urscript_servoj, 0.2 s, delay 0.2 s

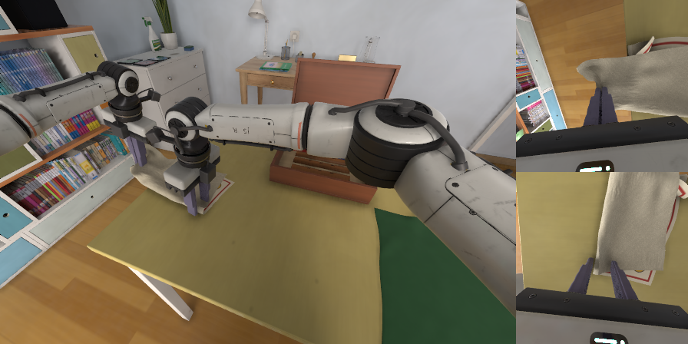R joints 95 -12 -99 59 -81 74 6, 486 159 20, 7 16 -99, 90 -43 0, 40. L joints 93 32 -93 50 78 -90 -2, 637 372 46, 9 24 -97, -33 -91 -25, 2. Torso joints 216. Base. Head 0 42. Camera 154 0 432, 74 0 -67, 0 -100 0
servoj([1.6594, -0.2172, -1.7328, 1.0220, -1.4171, 1.2908, 0.0960]) # right
rq_move(176) # right
servoj([1.6187, 0.5525, -1.6163, 0.8770, 1.3588, -1.5757, -0.0266]) # left
rq_move(250) # left
set_torso([0.216])
set_base([0.000, 0.000, 0.0000])
set_head([-0.0008, 0.7313])

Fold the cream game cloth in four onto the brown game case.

servoj([1.6570, -0.2170, -1.7349, 1.0239, -1.4188, 1.2882, 0.0967]) # right
rq_move(190) # right
rq_move(255) # left
set_base([0.000, 0.000, 0.0003])
